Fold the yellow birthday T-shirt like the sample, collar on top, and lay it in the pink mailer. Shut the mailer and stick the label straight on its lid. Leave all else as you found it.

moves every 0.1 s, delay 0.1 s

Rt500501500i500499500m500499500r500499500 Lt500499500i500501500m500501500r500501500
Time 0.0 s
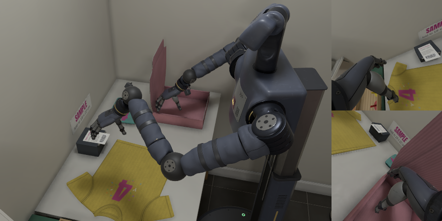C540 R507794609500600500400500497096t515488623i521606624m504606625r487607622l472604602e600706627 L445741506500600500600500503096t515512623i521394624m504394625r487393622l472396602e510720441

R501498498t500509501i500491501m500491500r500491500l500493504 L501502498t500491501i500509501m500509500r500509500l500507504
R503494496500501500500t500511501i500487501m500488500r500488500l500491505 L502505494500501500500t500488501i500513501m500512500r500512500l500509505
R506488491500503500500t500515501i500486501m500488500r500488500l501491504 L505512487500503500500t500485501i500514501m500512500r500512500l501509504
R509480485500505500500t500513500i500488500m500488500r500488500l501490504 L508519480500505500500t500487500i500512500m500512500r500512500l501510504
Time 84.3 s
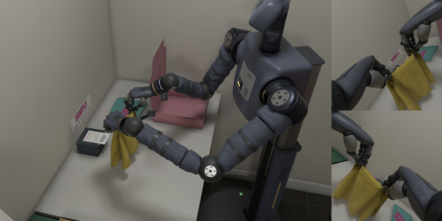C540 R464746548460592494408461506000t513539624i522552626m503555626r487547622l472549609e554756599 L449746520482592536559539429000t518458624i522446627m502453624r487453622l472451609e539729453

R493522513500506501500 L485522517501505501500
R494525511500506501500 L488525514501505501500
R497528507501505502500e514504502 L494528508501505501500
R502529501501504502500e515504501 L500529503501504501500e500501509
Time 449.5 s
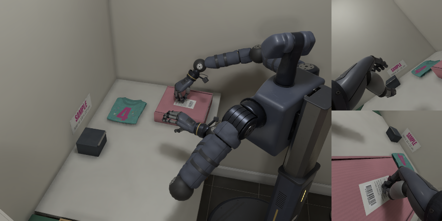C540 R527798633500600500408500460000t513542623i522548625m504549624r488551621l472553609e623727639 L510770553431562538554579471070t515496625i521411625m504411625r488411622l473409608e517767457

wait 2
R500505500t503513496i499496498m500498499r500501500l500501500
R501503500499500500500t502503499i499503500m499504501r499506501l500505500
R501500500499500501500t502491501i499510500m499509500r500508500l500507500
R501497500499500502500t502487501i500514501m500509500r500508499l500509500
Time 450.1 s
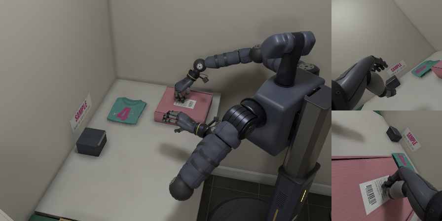C540 R527798633500600500408500461000t513543623i522549625m504551624r487554622l472556609e624727639 L510770553431562538554579470070t515496625i521411625m504411625r488411622l473409608e517767457

R501495499499500502500i500514500m500510501r500508500l500507500
R502494498499500502500i500509500l500506500
R505495498499500502500
R509498498
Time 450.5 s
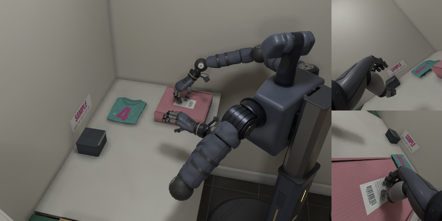C540 R528796633497600498408497461017t515531624i521563625m504562625r487563622l472565609e627727640 L509770553431562538554579470070t515496625i521411625m504411625r488411622l473409608e517767457

R510500497
R510501497
R509501497
R508503498
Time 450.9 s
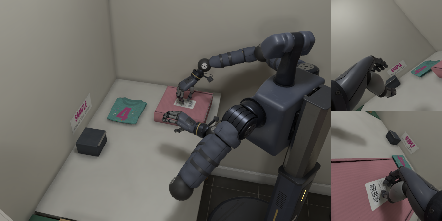C540 R532796631496600498408496461018t515530624i521564625m504563625r487563622l472566609e631727642 L509770553431562538554579470070t515496625i521411625m504411625r488411622l473409608e517767457

R505505499
R503507500
R501505500
R500504499
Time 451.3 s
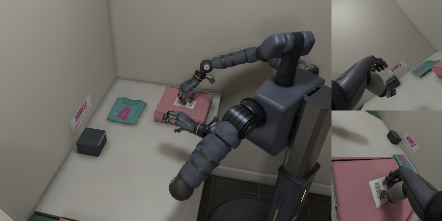C540 R534798631496600498408496460018t515530624i521564625m504563625r487563622l472566609e632728642 L510770553431562538554579470070t515496625i521411625m504411625r488411622l473409608e517767457

hold
Rt500500501
hold
hold
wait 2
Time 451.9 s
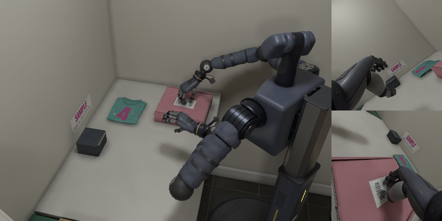C540 R534798631496600498408496461018t515530625i521564625m504563625r487563622l472566609e632727642 L510770553431562538554579471070t515496625i521411625m504411625r488411622l473409608e517767457

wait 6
R500505500
hold
Rt500500499
hold
hold
hold
hold
R501503499500500500500t500501501
R501501499500500499500
R500498500501500498500t500501501
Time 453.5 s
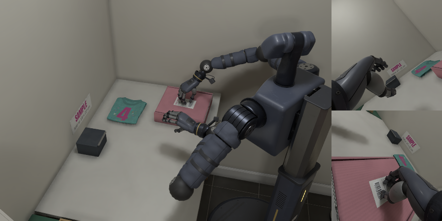C540 R534798631497600498408496461018t515531624i521564625m504563625r487563622l472566609e632727642 L510770553431562538554579470070t515496625i521411625m504411625r488411622l473409608e517767457

R500495499501500498500
R502493498501500498500
R505495498501500498500t500499500
R507498497
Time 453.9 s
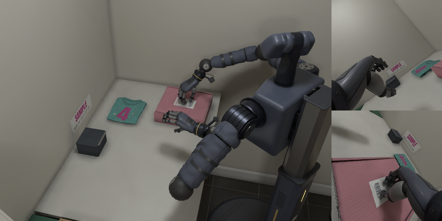C540 R535796631500600500408500460017t515531625i521564625m504563625r487563622l472566609e632725642 L509770553431562538554579470070t515496625i521411625m504411625r488411622l473409608e517767457

R509500496
R506504497
R503507499
R501507500
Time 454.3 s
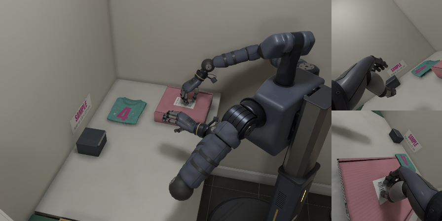C540 R538797629500600500408500461018t515530625i521564625m504563625r487563622l472566609e634725643 L510770553431562538554579470070t515496625i521411625m504411625r488411622l473409608e517767457

R500505500
hold
Rm500501500
hold
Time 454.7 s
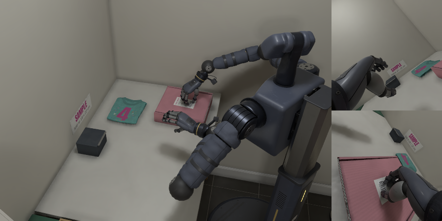C540 R538798629500600500408500461018t515530625i521563625m504563625r487563622l472566609e634725643 L510770553431562538554579470070t515496625i521411625m504411625r488411622l473409608e517767457

hold
hold
R500504500t501501499
R500505500i500499500
hold
R501506500i500500501
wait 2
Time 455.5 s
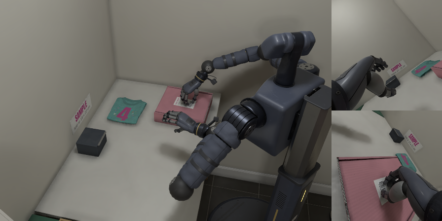C540 R537798629500600500408500461017t516531624i521562625m504563625r487563622l472566609e634726642 L510770553431562538554579471070t515496625i521411625m504411625r488411622l473409608e517767457

hold
Ri500502500
hold
Ri500503500
Rt499499501i500503501
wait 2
R501506500i500503501m500500501
R501505500t499498501
R501504500t499497501
R501502500501500499500i500504501
R501498500t499497500
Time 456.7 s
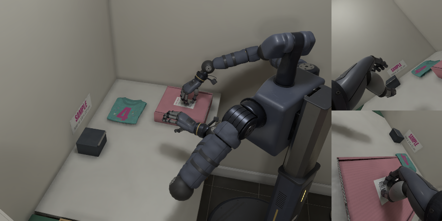C540 R537798629500600500408500461017t515531625i521563625m504563625r487563622l472566609e634725643 L510770553431562538554579470070t515496625i521411625m504411625r488411622l473409608e517767457

R499496501500500499500
R495494502500500499500t500501500i500499500
R492495503
R490498503i500498499m500500499
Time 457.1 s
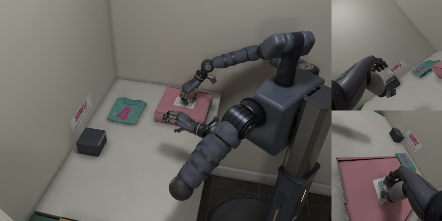C540 R536796630502600501408502461020t515529625i521565626m504564626r487563622l472566609e632725642 L510770553431562538554579470070t515496625i521411625m504411625r488411622l473409608e517767457

R489500503t500501499
R489500503i500499500
R489501503
R490502503
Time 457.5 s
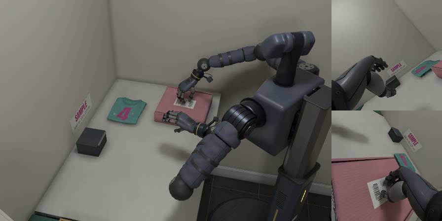C540 R531796632502600501408502461018t515531624i521564626m504564625r487563622l472566609e627726640 L509770553431562538554579470070t515496625i521411625m504411625r488411622l473409608e517767457

R492503502
R495506502
R498507501
R500505500
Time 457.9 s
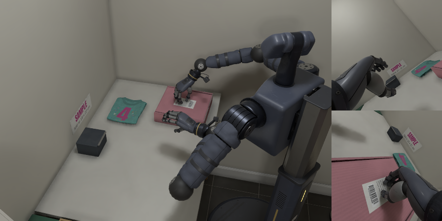C540 R528798632502600500408502461017t515531624i521562625m504564625r487563622l472566609e624728639 L509770553431562538554579470070t515496625i521411625m504411625r488411622l473409608e517767457

R501505501 L500500500
Ri500502500
R501505501
hold
Ri500503501
Rm500500501
R501506501
Ri500504501
hold
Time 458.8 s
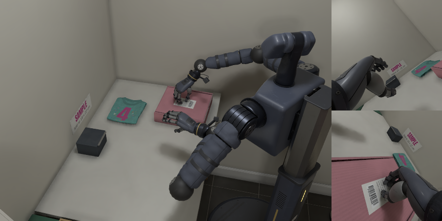C540 R528798632500600501408501461017t515531624i521562625m504563625r487563622l472566609e624728639 L510770553431562538554579471070t515496625i521411625m504411625r488411622l473409608e517767457

hold
R502507501i500505501
Rm500501501
Ri500506502
Rt500499501
Ri500506502
Rm500501501
R501508501
Ri500507502
hold
Rt500500499
R501507501t500492499i500516501m500510501r500508500l500507500
R501504501t500482499i499527499m500518500r500514500l500513500
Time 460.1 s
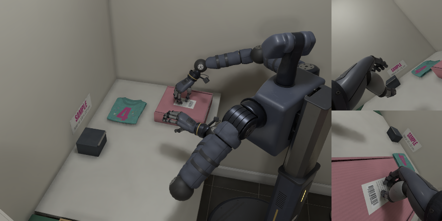C540 R528798632500600500408501461017t515530624i521562625m504563625r487564622l472566609e624728639 L510770553431562538554579471070t515496625i521411625m504411625r488411622l473409608e517767457

R501499501500501499500t500477500i499534499m500527500r500520500l499522500
R501491501500502499500t500481500i499536495m500524499r501515500l501516500
R502481501500503500500i500514498m500524497r500513500
R505473500500504501500i501496501m500505499l501504499
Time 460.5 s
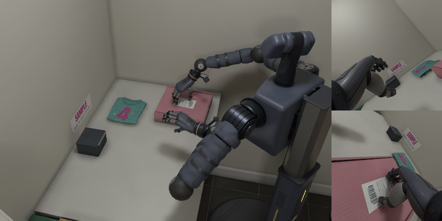C540 R528795633502600500407501462074t515507624i520601623m504591625r488584622l472588610e626726640 L509770553431562538554579470070t515496625i521411625m504411625r488411622l473409608e517767457

R508470499500507502500i501488503m500496501
R512469500499510503500i501490502m500491502e521474509
R516469500499511504500 Le499499500
R519469499499512505500
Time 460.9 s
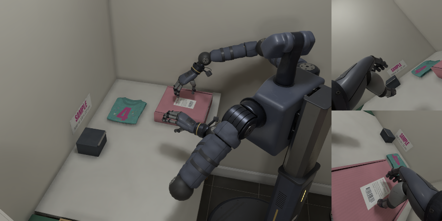C540 R532782633498600500404498474072t515504624i521590625m504591625r487590622l473590609e635715644 L509770553431562538554579470070t515496625i521411625m504411625r488411622l473409608e517766457

R522471498499512504500
R522472498499512504500
R522476497499512504500e528480502
R522479497499512505500
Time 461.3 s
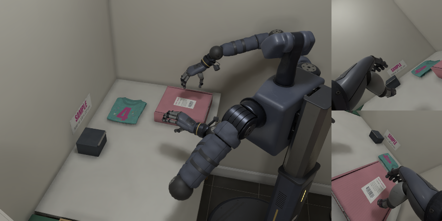C540 R541770632490600500401490492071t515504624i521589625m504589626r487590622l473590609e649706646 L510770553431562538554579470070t515496625i521411625m504411625r488411622l473409608e517767457

R521480498500511505500
R521483498500510504500
R519486497500509503500
R515490498500507503500
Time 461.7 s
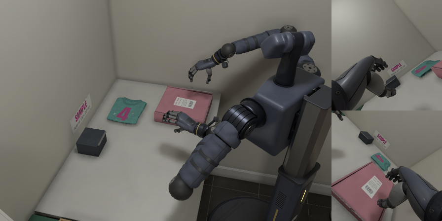C540 R550762631483599502402483508071t515504624i521589625m504589626r487590622l473590609e661704646 L510770553431562538554579470070t515496625i521411625m504411625r488411622l473409608e517767457

R511493499500505502500
R507496499500503501500
R504498499500502500500
hold
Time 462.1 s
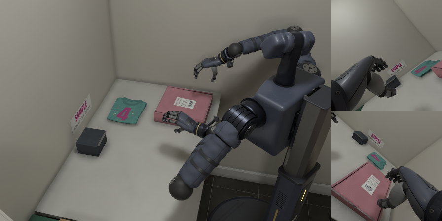C540 R555759630481598504403480515071t515504624i521589625m504589626r487590622l473590609e665704645 L510770553431562538554579470070t515496625i521411625m504411625r488411622l473409608e517767457

hold
hold
hold
hold
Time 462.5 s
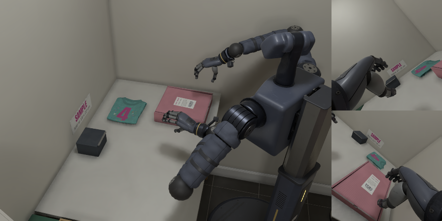C540 R555759630481598504403481515071t515504624i521589625m504589626r487590622l473590609e665704645 L509770553431562538554579470070t515496625i521411625m504411625r488411622l473409608e517767457

hold
hold
hold
hold
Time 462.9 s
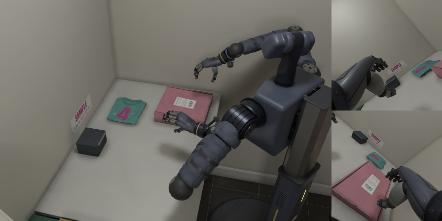C540 R555759630481598504403481515071t515504624i521589625m504589626r487590622l473590609e665704645 L509770553431562538554579470070t515496625i521411625m504411625r488411622l473409608e517767457

hold
hold
hold
hold
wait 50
done
